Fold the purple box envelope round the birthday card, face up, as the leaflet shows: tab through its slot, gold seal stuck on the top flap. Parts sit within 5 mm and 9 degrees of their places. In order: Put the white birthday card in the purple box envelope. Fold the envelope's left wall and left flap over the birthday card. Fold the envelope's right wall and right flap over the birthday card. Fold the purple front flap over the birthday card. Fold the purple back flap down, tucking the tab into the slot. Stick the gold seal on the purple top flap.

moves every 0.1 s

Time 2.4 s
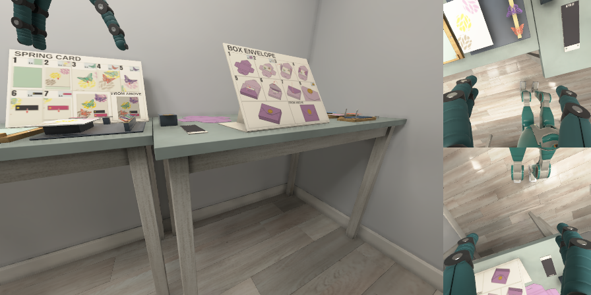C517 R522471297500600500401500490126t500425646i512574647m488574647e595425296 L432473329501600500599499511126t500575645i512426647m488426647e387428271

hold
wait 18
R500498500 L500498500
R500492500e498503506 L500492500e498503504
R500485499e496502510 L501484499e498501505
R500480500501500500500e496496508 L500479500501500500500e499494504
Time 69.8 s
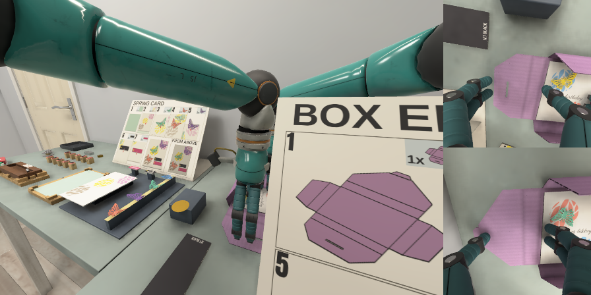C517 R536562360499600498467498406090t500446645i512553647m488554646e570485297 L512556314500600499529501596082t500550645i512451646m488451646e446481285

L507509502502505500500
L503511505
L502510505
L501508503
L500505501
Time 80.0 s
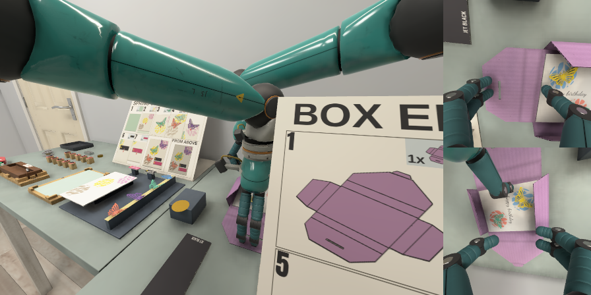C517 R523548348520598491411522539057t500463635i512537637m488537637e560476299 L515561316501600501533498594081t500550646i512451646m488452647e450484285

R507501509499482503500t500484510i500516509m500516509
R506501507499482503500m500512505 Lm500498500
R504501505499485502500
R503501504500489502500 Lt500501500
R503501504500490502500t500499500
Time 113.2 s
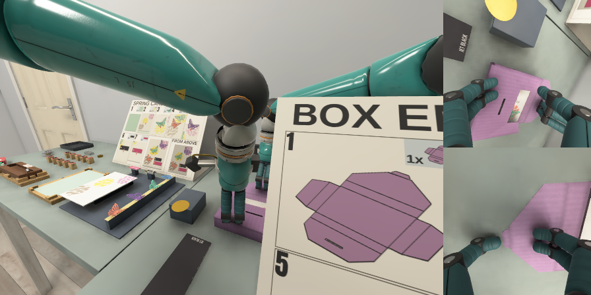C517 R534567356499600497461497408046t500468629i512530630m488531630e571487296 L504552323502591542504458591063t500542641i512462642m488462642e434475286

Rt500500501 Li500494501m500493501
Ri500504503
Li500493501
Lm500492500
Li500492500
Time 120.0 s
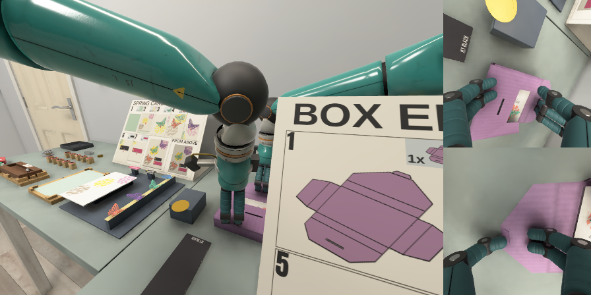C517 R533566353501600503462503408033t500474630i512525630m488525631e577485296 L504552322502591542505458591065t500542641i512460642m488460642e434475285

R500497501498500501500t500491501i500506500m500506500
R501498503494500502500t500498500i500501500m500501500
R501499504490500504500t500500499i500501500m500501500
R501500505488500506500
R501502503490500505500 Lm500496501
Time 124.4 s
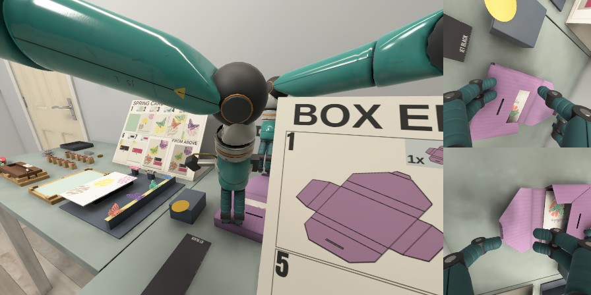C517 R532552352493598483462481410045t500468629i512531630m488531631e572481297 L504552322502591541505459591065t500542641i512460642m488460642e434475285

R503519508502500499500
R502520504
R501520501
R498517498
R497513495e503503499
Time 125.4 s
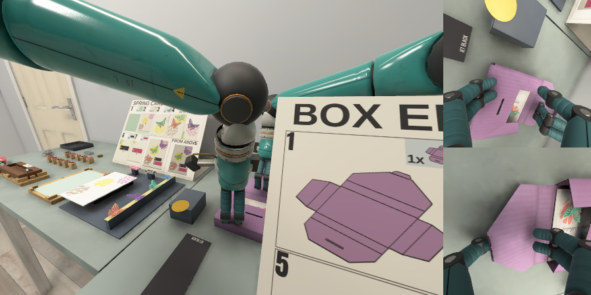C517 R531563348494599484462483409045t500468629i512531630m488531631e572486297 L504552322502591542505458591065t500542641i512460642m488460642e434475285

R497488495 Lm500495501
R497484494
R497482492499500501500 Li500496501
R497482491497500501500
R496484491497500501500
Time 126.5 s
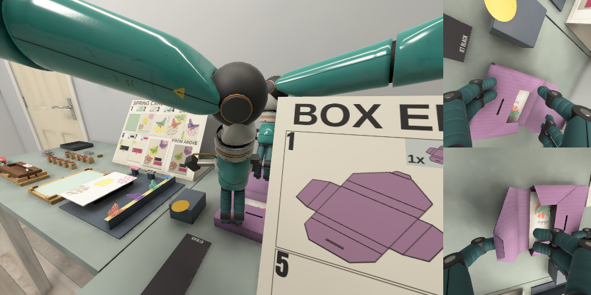C517 R529552343492598481462479410046t500468630i512531630m488531631e578480296 L504552322502591542505458591065t500542641i512460642m488460642e434475285

R498485484499487505500
R498484482499485506500t500495504e515491497
R498487483498486505500t500498501m500501501 Li500496501
R497490483497488505500t500500499 Lm500495501
R497493483497489504500
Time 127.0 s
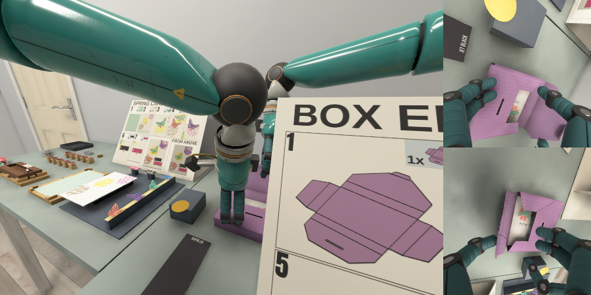C517 R527544334488596475487474404057t500461635i512536635m488536635e585477295 L504552322502591542505458591065t500542641i512460642m488460642e434475285

R497495483499489504500
R496497483500489504500
R496500483500489504500t500502500
R496503483499489504500
R496505484499489503500t500502500
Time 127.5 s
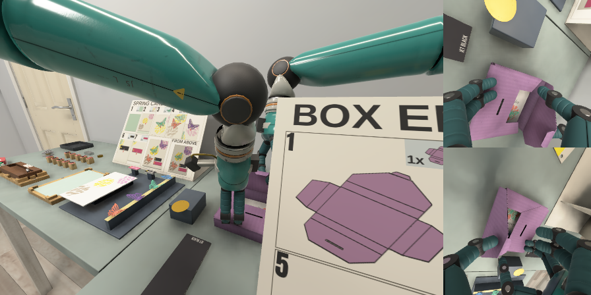C517 R525543324486595472510473404056t500462634i512536635m488536635e590478293 L504552322502591542505458591065t500542641i512460642m488460642e434475285

R496507485500489503500 Li500495501
R497509486500491503500e504503498
R497510487499493503500t500501500e503503499
R497510490
R497511492
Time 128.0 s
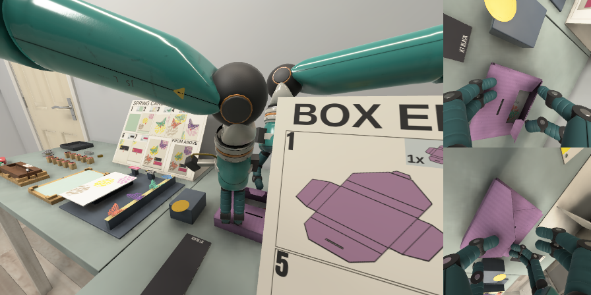C517 R523548317486594469525473407055t500464634i512536635m488536635e592480292 L504552323502591542505458591065t500542641i512460642m488459642e434475286

R497509494500499500500
R498509496t500501501
R498506498
R499504499
hold
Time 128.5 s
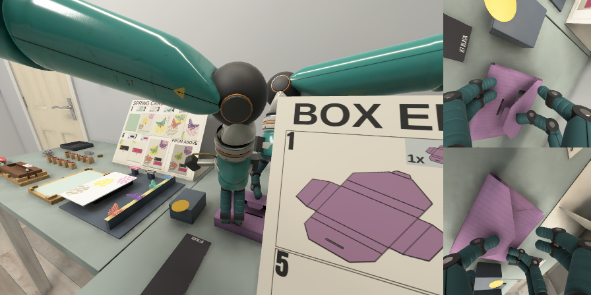C517 R522551314486594469526473407054t500464634i512536635m488536635e591482292 L504552322502591542505458591065t500542641i512460642m488459642e434475285

hold
R500501500t500499500
hold
hold
hold
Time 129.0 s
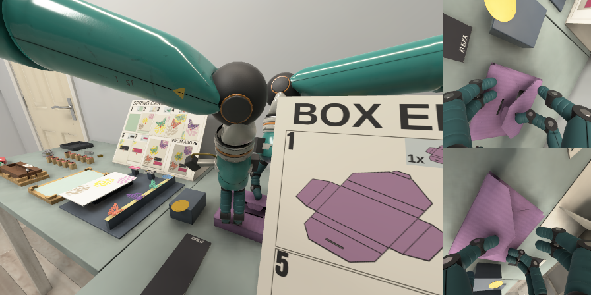C517 R522551314486594469526473407055t500464634i512536635m488536635e591482292 L504552323502591542505458591065t500542641i512460642m488459642e434475285

R500502500
R500503500 Lm500495502
R500504500
Rt500499500
R500502500
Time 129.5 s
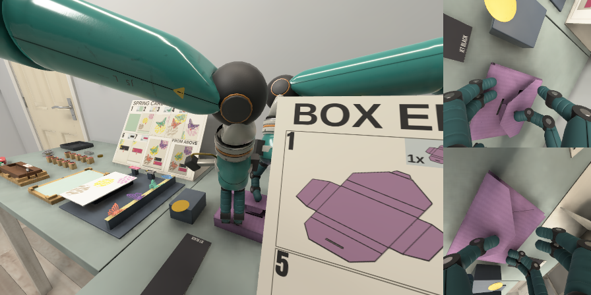C517 R522553314486594469526473407055t500464634i512536635m488536635e591483292 L504552322502591542505458591065t500542641i512459642m488459642e434475285

Lm500495501
hold
R500501501
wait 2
R500501500t500499501
R500502500
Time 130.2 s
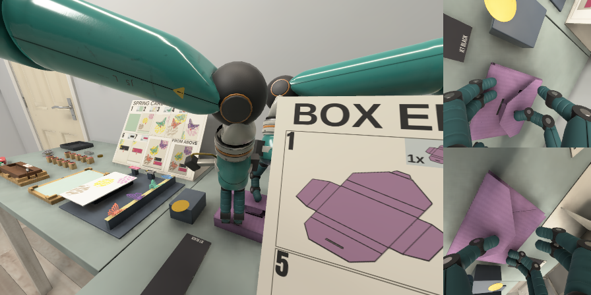C517 R522553314486594469526473407055t500464634i512536635m488536635e591483292 L504552323502591542505458591065t500542641i512459642m488459642e433475286

R500503500
R500504500t500499500
R500504500
R500505500
R500506501
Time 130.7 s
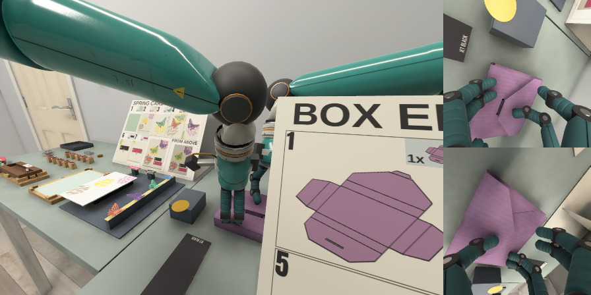C517 R522554314486594469526473407055t500463634i512536635m488536635e591484292 L504552323502591542505458591065t500542641i512459642m488459642e434475285

R500506501
R500505500t500498501
hold
R500503500
Rt500497502
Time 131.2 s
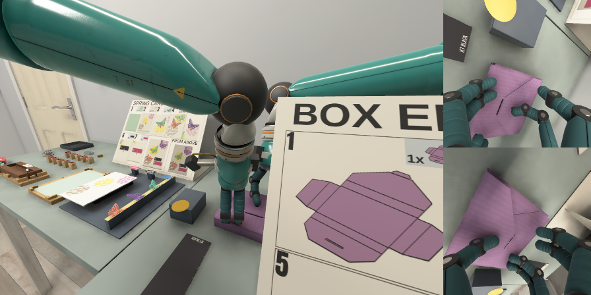C517 R522556314486594470526474407054t500464633i512536635m488536635e591485292 L504552323502591542505458591065t500542641i512459642m488459642e434475286

Li500496500m500495500
hold
R500502500 L499504500t500497497i500502495m500502495
R500497500 L499499500t500495494i500505494m500505494
R501492500499501500500t500499500i500498498m500498498 L499492500t500496494i500505494m500505494
R502490502499503499500t500502500i500497500m500498500 L499481500t500497495i500505493m500505493
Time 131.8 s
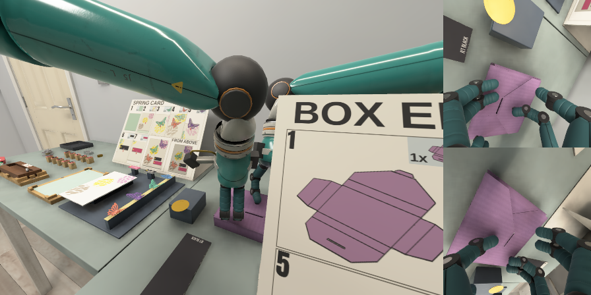C517 R522554314486594469525473407056t500463635i512536635m488535635e592484291 L504550322502591542505458591056t500537636i512464636m488464636e433474285

R505492505499505498500t500506498i500496500m500496500 L497477499501501500500t500496495i500508495m500508495
R509496510499509497500t500501499i500501500m500501500 L490480498500504500500t500492495i500505496m500505496
R513499514499513496500t500501500i500499499m500499499 L482485497499507500500t500492496i500504498m500504498
R514501516499515495500t500502500i500498499m500498499 L470490496500510500500t500494498i500505499m500505499e464486492
R514502516499515495500t500504500i500496499m500496499 L462496494500513500500t500502504i500504499m500504499e455488487
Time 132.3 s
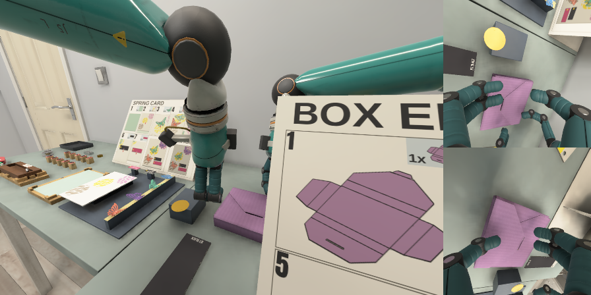C517 R528552321486595471502471404048t500467633i512532634m488532634e593482291 L493540321507590542516457589038t500528629i512473630m488473630e422466283

R514502515499514495500t500499499i500501499m500501499 L461504493499514500500t500501501i500503500m500503500e455496484
R514503515499514495500t500497499 L465511493499513500500t500498499e461501484
R513506515499514495500 L472515495499510500500
R513509514499514495500 L479514497499508500500
R513510514499513495500 L486510498500505500500
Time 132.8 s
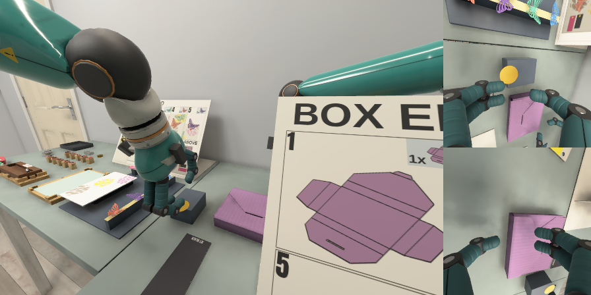C517 R536555329488595473474470408051t500465632i512534633m488534633e592482291 L478546317516591539534458584035t500527629i512475630m488475630e403466275

R512511513499512496500 L491507499500503500500
R509511509499509497500
R505510505500505498500 L499502500
R502509502e497501501
R500509501e497501501
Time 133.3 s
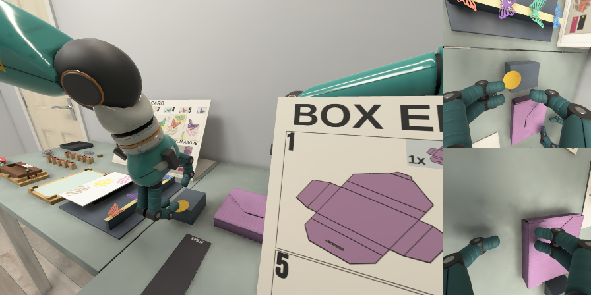C517 R539560333489596473463471412052t500465632i512534633m488534633e590484292 L476547317516591539535458583035t500527629i512475630m488475630e400467274

R500507501
R500506499
R500505499
Ri500500501
L500500500
Rm500500501
Ri500500502
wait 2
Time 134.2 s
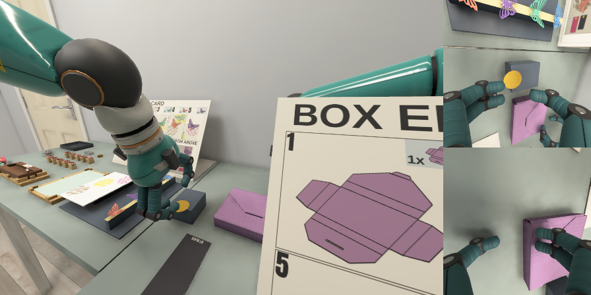C517 R539561333488596473463470412052t500465632i512534632m488534633e590485292 L476547317516591539535458584035t500527629i512475630m488475630e400467274

L500503501500499500500
Rm500499502 L499506501500498500500
L499511501500497500500
L498514502500496500500
Ri500500502 L498516502
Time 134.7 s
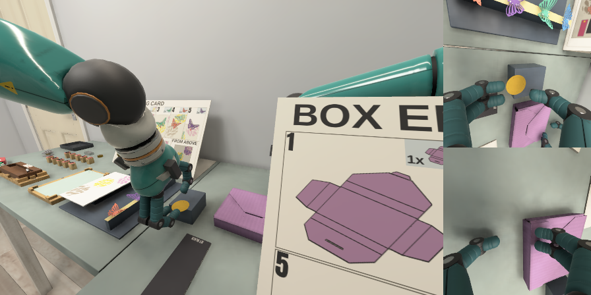C517 R539561333488595473463470412052t500465632i512534633m488534633e590485292 L475553318514591539531458585035t500527629i512475630m488475630e401471274

L499516501
L500514500
L500511500e502504501
L500506501
Rm500500501 L500504500
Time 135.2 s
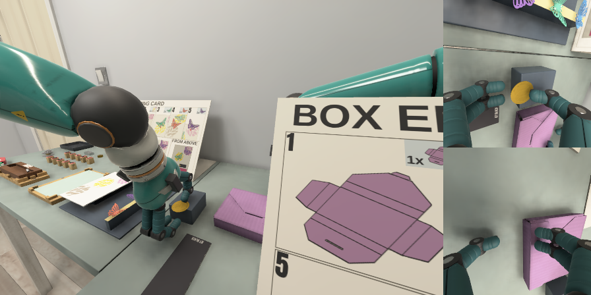C517 R539561333488595473463470412052t500465632i512534633m488534634e590485292 L475558318515591540531458585034t500526628i512475630m488475630e402474275

L500504500t500500501
Lt500500502
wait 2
L499500500t500500503
L498498500
Rm500500501 L500498504
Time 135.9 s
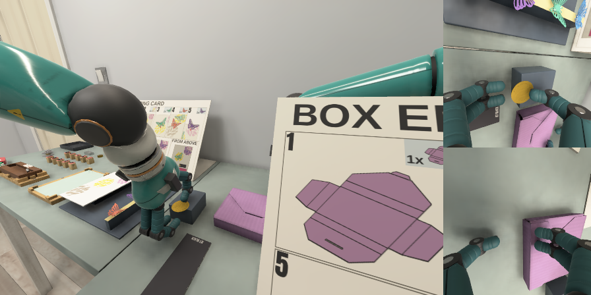C517 R539561333488595473463470412052t500465632i512534633m488534634e589485292 L475557318515591540531458585035t500526630i512475630m488475630e402474275

Rm500500501 L501499507
Rm500501500 L503500508
Rm500501500 L503500507t500498500i500503500m500503500
Rm500500499 Lt500498498i500501500m500501500
Rm500499500 L500498500t500496497i500503499m500503499
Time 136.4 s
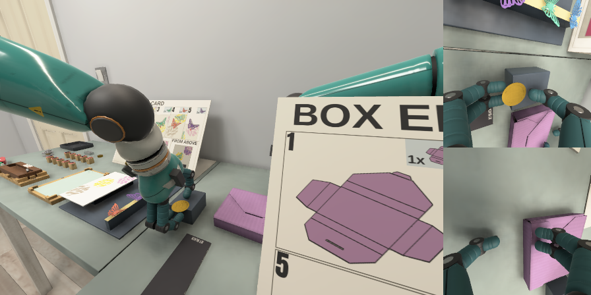C517 R539561333488595473463470412052t500465632i512534633m488534633e590485292 L476557320514591539531458585031t500525630i512476630m488476630e403474275

L499498498t500500499i500500501m500500501
L499499498t500499500i500501500m500501500
L499500498t500499501i500503501m500503501
L499500498t500496500i500505500m500505500
L499499499t500496500i500505500m500505500
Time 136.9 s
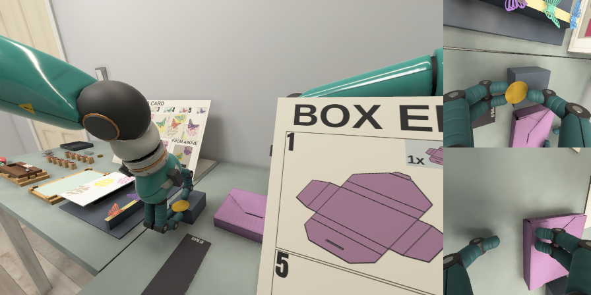C517 R539561333488596473463470412052t500465632i512534633m488534633e590485292 L475556319514591540531458585025t500522629i512480631m488480631e402474275

L499499499t500496500i500505500m500505500
L499499499i500505500m500505500
L500499498t500494500i500505500m500505500
L500499498t500497500i500505500m500505500
L499499498t500497500i500505500m500505500
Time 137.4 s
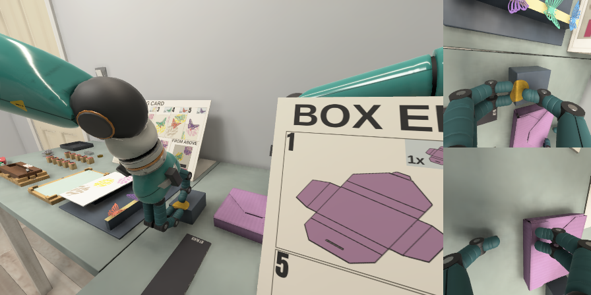C517 R539561333488596473463470412052t500465632i512534633m488534633e590485292 L475555318514591540531458585012t500516630i512487631m488487631e402473275

Lt500497500i500505500m500505500
L499500499t500496500i500505500m500505500
L500500499t500496500i500505500m500505500
Lt500496500i500505500m500505500
Ri500499502 Lt500496500i500504500m500505500
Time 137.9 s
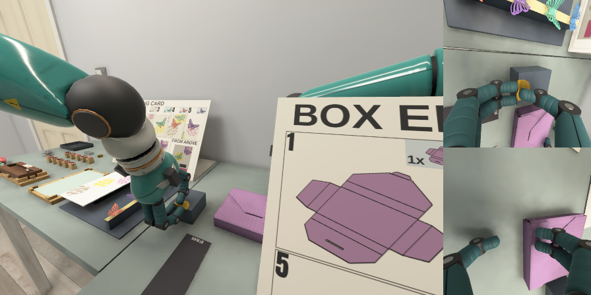C517 R539561333488596473463470412052t500465632i512534633m488534633e590485292 L475555318514591540531458585000t500511630i512493631m488493631e401473274

Lt500495500
L501499502t500495499i500500499m500500499
L501497503t500499498i500502498m500502498
L501495504t500499497i500504497m500505497
L502492504t500498497i500507496m500508496
